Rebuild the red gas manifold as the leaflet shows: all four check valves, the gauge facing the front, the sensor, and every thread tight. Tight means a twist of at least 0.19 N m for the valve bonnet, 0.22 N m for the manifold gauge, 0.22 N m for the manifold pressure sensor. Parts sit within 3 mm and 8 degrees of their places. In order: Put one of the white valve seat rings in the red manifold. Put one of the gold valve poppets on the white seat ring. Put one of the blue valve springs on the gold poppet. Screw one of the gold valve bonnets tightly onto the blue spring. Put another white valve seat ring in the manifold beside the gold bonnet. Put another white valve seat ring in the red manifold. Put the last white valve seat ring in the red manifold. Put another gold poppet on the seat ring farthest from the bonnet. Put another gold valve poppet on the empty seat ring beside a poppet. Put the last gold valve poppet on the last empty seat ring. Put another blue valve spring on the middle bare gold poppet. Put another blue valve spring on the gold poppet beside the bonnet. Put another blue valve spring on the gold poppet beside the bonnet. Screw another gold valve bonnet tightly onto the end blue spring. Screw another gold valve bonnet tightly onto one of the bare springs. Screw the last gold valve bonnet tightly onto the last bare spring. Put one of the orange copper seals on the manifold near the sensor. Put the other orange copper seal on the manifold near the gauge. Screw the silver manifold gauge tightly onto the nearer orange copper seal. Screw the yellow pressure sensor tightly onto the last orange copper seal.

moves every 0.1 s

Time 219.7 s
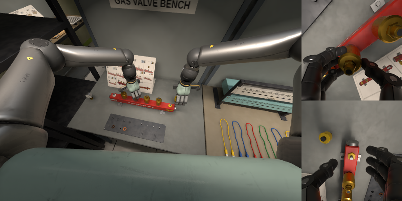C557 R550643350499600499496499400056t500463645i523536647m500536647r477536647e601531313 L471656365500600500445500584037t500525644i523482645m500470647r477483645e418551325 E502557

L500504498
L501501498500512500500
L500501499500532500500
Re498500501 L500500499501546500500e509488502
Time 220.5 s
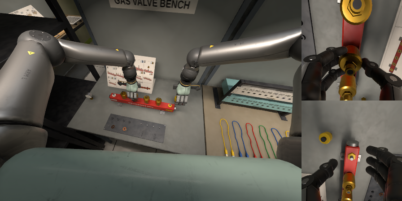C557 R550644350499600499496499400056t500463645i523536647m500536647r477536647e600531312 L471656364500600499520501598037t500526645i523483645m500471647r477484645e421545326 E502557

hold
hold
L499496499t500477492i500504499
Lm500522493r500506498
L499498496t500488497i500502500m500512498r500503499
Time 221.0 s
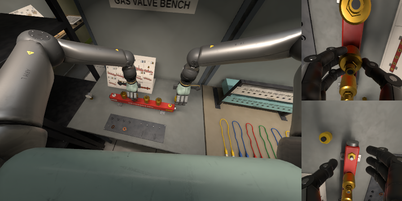C557 R550643350499600499496499400056t500463645i523536647m500536647r477536647e600531312 L471656364500600499520501598037t500526645i523483645m500471647r477483645e421545326 E502557

L497500492t500500499i500501500m500501500r500501500
L496502488500500500500t500500499i500499500m500499500r500499500
L496502486t500499499i500498500
L501501482t500496499i500497500m500497500r500498500
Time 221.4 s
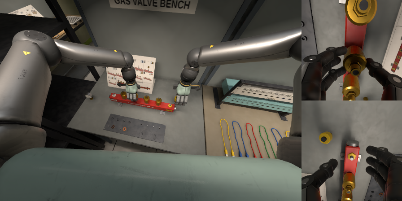C557 R550644350499600499496499400056t500463645i523536647m500536647r477536647e600531312 L470656362500600501520499598048t500536646i523482645m500470647r477483645e419545325 E502557

L509502476t500494499m500497500r500498500
L512502469t500493499i500494500m500495500r500494500
L505502464t500492499i500487501m500492500r500486501
L492502466t500493498i500484501m500490500r500483501
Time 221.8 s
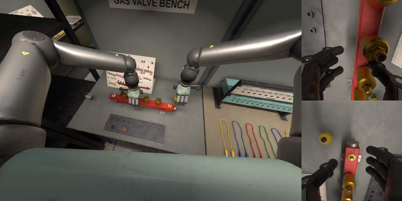C557 R550644350499600499496499400056t500463645i523536647m500536647r477536647e599531312 L474657351500600500521500598057t500539645i523473646m500464647r477474646e417545325 E502557

R498498498 L480501474t500498499i500484501m500489500r500483501
L475501486t500507500i500486501m500488500r500485501
L475501498t500512500i500488500m500489500r500487500e485496494
L479500508i500492500m500493500r500492500e488497495
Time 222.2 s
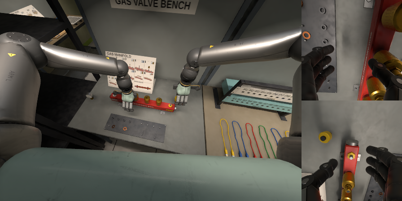C557 R550644351499600499496499400056t500463645i523536647m500536647r477536647e601531313 L465658347500600500521500598074t500543645i523456647m500451647r477456647e411545323 E502557

L485499517t500508500m500498500e496499498
L494498523t500508500m500501500
L505498525t500509500m500502500
L517499520t500510500i500499500m500503500
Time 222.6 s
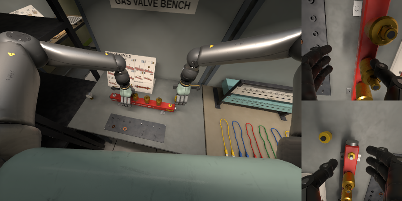C557 R550643351499600500496499400056t500463645i523536647m500536647r477536647e601531313 L463657356500600500520500598079t500547645i523454647m500451647r477454647e411544323 E502557

L525499512m500503500
L529498501t500505500
L526498489
L519499480t500499500
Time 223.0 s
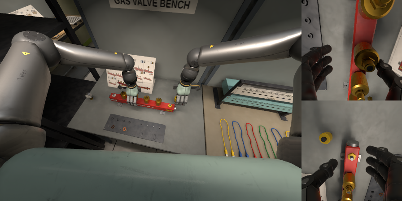C557 R550644350499600499496499400056t500463645i523536647m500536647r477536647e600531312 L473657356500600500520500598085t500555645i523453647m500453647r477454647e418545325 E502557

L507500474t500497500
L495500474t500494500
L484500477t500492500
L474500485t500490500
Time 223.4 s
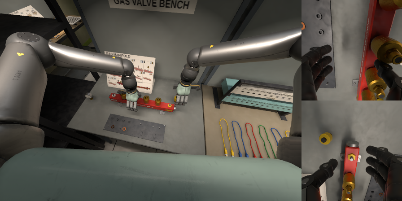C557 R550644350499600500496499400056t500463645i523536647m500536647r477536647e599531313 L472657346501600500523500597082t500552644i523453647m500453647r477454647e414546324 E502557

L467500497t500491500
L468501511t500496500e486496494
L478501521t500501500
L492500526t500504501
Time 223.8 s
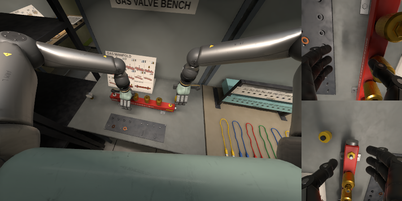C557 R551643351499600500496499400056t500463645i523536647m500536647r477536647e601531313 L463657351500600500521500598072t500542644i523453647m500453647r477454647e410544322 E502557

L504499526t500506501
L516498520t500507501
L525498512t500507500
L528498500t500505500
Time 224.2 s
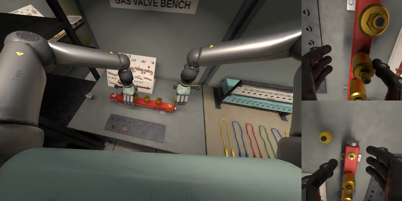C557 R550643350499600499496499400056t500463645i523536647m500536647r477536647e601531312 L468657358500600500519500598081t500552645i523453647m500453647r477454647e415545324 E502557

L527498488
L518499479t500498500
L508500474t500495500
L495500474t500493500
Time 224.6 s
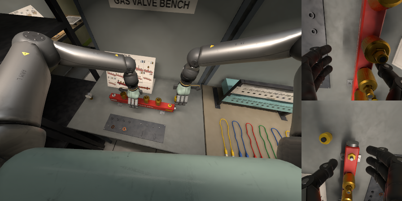C557 R550643350499600499496499400056t500463645i523536647m500536647r477536647e600531312 L475657351500600500521500598085t500556645i523453647m500453647r477454647e418546325 E502557

L483500476t500491500
L474500485t500490500
L468500498t500493500
L471500511t500498500e485496494
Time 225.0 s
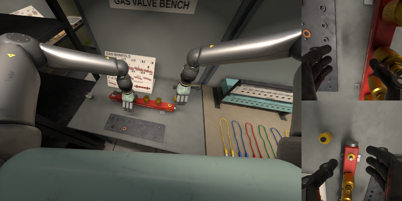C557 R550643351499600500496500400056t500463645i523536647m500536647r477536647e600531313 L466657347500600500522500598073t500543645i523453647m500453647r477454647e410545323 E502557

L479500520t500502500
L492500525t500504500
L505499524t500505500
L516498520t500506501
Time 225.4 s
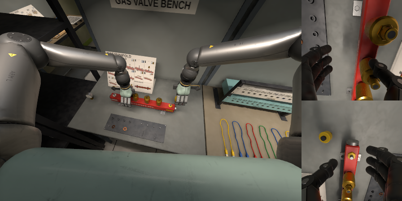C557 R550644350499600499496499400056t500463645i523536647m500536647r477536647e601531313 L463657356500600499520501598073t500544645i523453647m500453647r477454647e411545322 E502557

L524498512t500507501
L525498510t500506500
L517498512
L507498514t500499500
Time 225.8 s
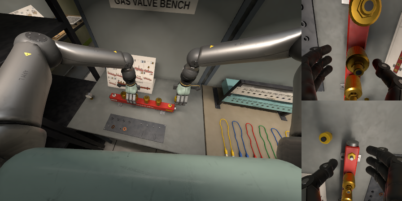C557 R550644350499600499496499400056t500463645i523536647m500536647r477536647e600531313 L470657362500600500520500598080t500551645i523453647m500453647r477454647e418546325 E502557

L502499510t500498500
L500500506
hold
hold
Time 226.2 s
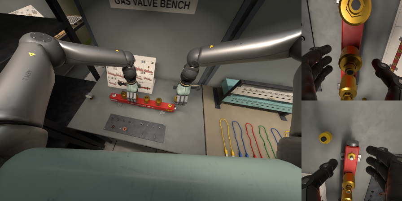C557 R550644350499600499496499400056t500463645i523536647m500536647r477536647e600531312 L471657365500600499520501598079t500549645i523453647m500453647r477454647e421546326 E502557

hold
hold
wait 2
L499500499
hold
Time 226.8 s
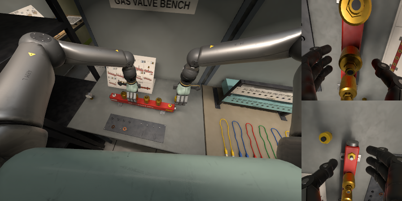C557 R550644350499600499496499400056t500463645i523536647m500536647r477536647e600531313 L471657365500600500520500598079t500549645i523453647m500453647r477454647e421546326 E502557

L499499498
hold
hold
L499500497
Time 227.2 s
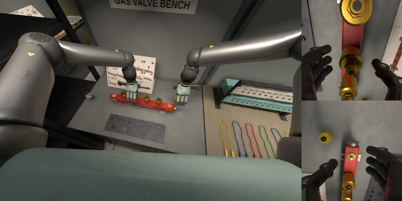C557 R550644350499600499496499400056t500463645i523536647m500536647r477536647e600531313 L471657364500600500520500598079t500549645i523453647m500453647r477454647e421546326 E502557

L500500492
L505500479
L511500468
L509499467e497499499
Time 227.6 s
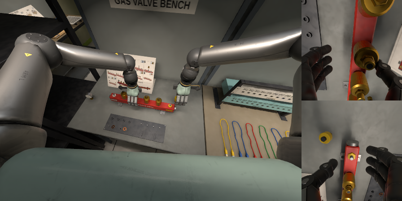C557 R550644350499600499496499400056t500463645i523536647m500536647r477536647e600531312 L474657355500600500520500598083t500554645i523453647m500453647r477454647e419547325 E502557

L503499470t500497500e497497499
L491500473t500493500
L480500478t500490500
L471500488t500491500
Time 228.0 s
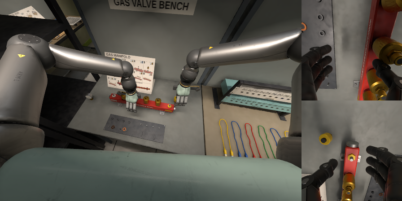C557 R550645350499600500496500400056t500463645i523536647m500536647r477536647e599532313 L470659346500600500522500597077t500548645i523453647m500453647r477454647e413547324 E502557

L468500501t500494500
L474500512
L483500519t500501501
L495499522t500503501
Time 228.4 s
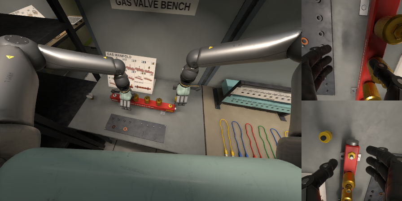C557 R551645351499600499496499400056t500463645i523536647m500536647r477536647e601532313 L462659351500600500520500598073t500544645i523453647m500453647r477454647e409546321 E502557

L505499522t500504500
L515498518t500505500
L523498512t500507500
L528499501t500506500
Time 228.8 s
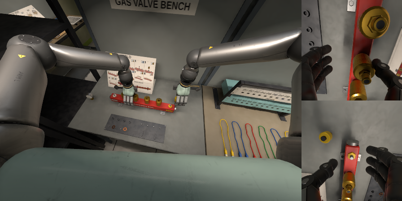C557 R550645350499600499496499400056t500463645i523536647m500536647r477536647e601532313 L468659359500600500519500598080t500551645i523453647m500453647r477454647e415547324 E502557

L527499490
L520499481
L511499475t500495500
L499499473t500494500e494499498
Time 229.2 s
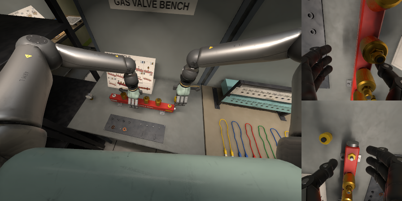C557 R550645350499600499496499400056t500463645i523536647m500536647r477536647e599531313 L474658352500600500520500598085t500556645i523453647m500453647r477454647e417548325 E502557

L491500476t500492500e492498497
L497500491t500490500
L507500510t500491500
L506500523t500495500
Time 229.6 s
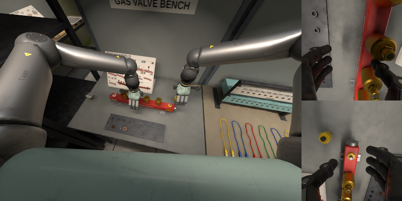C557 R550643351499600500496500400056t500463645i523536647m500536647r477536647e601531313 L477658352500600500521500598076t500546645i523453647m500453647r477454647e419546326 E502557

L497500529
L489499527t500501500
L486499522
L488498515t500503500
